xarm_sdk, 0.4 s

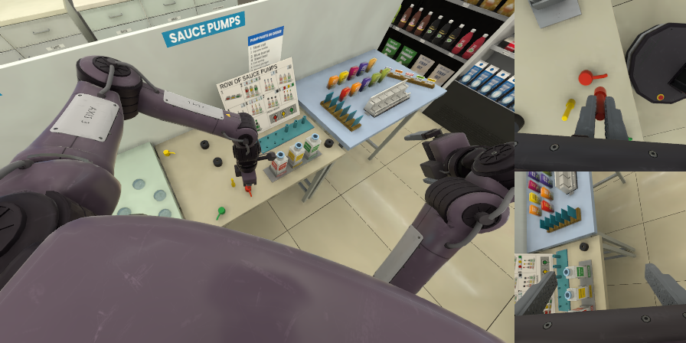R 494 -290 1191, 64 0 -77, -58 -65 -49, 110. L 428 157 918, 0 -1 -100, -89 -47 0, 10. Base. Camera 119 21 1580, 47 16 -87, 31 -95 0
right.set_servo_cartesian([494.3, -289.5, 1191.4, -147.5, -24.8, -56.6])
right.set_gripper_position(850)
left.set_servo_cartesian([428.2, 157.0, 918.0, 179.8, -0.3, -62.3])
left.set_gripper_position(77)
base.move(0.0, 0.0, 0.0)

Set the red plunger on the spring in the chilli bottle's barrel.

right.set_servo_cartesian([494.2, -289.8, 1191.4, -147.5, -24.8, -56.6])
left.set_servo_cartesian([510.2, 112.9, 958.8, 180.1, -0.1, -67.9])
left.set_gripper_position(0)
base.move(-0.1, 0.0, 0.0)
